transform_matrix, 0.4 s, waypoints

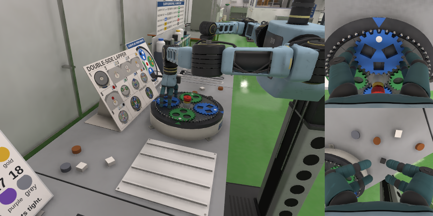R 341 -311 152, 0 0 -100, -73 -69 0, 26, tips 19 -21 109, 19 21 109, -19 21 109, -19 -21 109. L 488 -39 79, 0 0 -100, -13 -99 0, 100, tips 19 58 132, 19 -58 132, -19 -59 132, -19 59 132. Base. Camera 376 834 503, 14 -87 -47, -98 -17 3
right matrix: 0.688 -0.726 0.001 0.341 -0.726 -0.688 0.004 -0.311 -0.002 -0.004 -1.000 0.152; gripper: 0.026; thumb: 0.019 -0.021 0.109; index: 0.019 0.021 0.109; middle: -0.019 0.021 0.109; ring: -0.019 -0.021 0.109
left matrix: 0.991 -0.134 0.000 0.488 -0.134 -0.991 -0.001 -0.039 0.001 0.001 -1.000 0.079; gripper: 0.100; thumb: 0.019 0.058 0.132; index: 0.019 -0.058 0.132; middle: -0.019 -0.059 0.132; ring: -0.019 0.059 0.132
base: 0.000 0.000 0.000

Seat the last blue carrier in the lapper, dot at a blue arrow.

right matrix: 0.506 -0.862 0.001 0.312 -0.862 -0.506 -0.001 -0.357 0.002 -0.001 -1.000 0.120; middle: -0.019 0.020 0.109
left matrix: 0.991 -0.133 0.000 0.486 -0.133 -0.991 -0.001 -0.033 0.000 0.001 -1.000 0.102; gripper: 0.103; thumb: 0.019 0.059 0.132; index: 0.019 -0.059 0.132; middle: -0.019 -0.058 0.132; ring: -0.019 0.058 0.133
base: 0.000 0.000 0.001
